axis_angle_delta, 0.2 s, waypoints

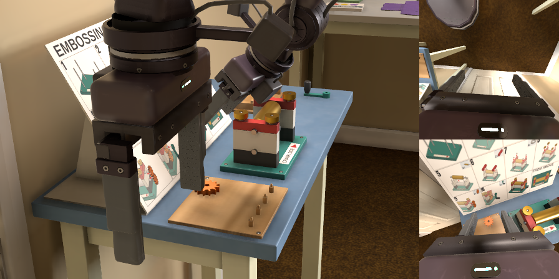R 560 -47 147, 65 -13 -75, -25 -97 -5, 54. L 433 421 242, 0 0 -100, 0 100 0, 110. Base. Camera 239 812 484, 34 -86 -39, -93 -35 -2

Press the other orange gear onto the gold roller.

right position: 0.2 1.5 -4.3; rotation: -0.65 -0.58 0.49 4.6
left position: 0.0 -0.1 0.0; rotation: 0.82 -0.58 -0.03 0.1
base: 0.0 0.0 0.0
